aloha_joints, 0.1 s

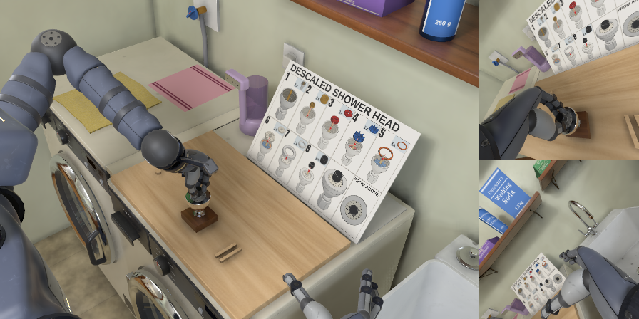R joints 16 23 34 140 63 -82 82, 457 -273 315, 50 86 -10, 86 -51 -7, 96, tips 15 -12 123, 21 106 124, 4 106 125, -13 107 122, -28 104 102. L joints 116 39 -120 124 65 -83 116, 495 183 122, -1 0 -100, -86 -50 0, 13, tips 15 -33 125, 24 -61 125, 6 -61 125, -10 -42 58, -22 -41 52. Torso joints 668. Camera 88 -569 930, 44 63 -64, 82 -57 0
[2.032, 0.689, -2.102, 2.158, 1.140, -1.442, 2.025, 0.13, 0.015, -0.033, 0.125, 0.024, -0.061, 0.125, 0.006, -0.061, 0.125, -0.010, -0.042, 0.058, -0.022, -0.041, 0.052, 0.271, 0.402, 0.600, 2.445, 1.107, -1.435, 1.424, 1.00, 0.015, -0.012, 0.123, 0.021, 0.106, 0.124, 0.004, 0.106, 0.125, -0.013, 0.107, 0.122, -0.028, 0.104, 0.102, 0.668]

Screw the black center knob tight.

[2.066, 0.850, -2.146, 2.218, 1.036, -1.160, 1.589, 0.00, 0.016, -0.052, 0.118, 0.023, -0.052, 0.122, 0.006, -0.052, 0.121, -0.010, -0.042, 0.057, -0.021, -0.041, 0.052, 0.270, 0.402, 0.599, 2.445, 1.105, -1.434, 1.424, 1.00, 0.015, -0.012, 0.123, 0.021, 0.106, 0.124, 0.004, 0.106, 0.125, -0.013, 0.107, 0.122, -0.028, 0.104, 0.102, 0.668]
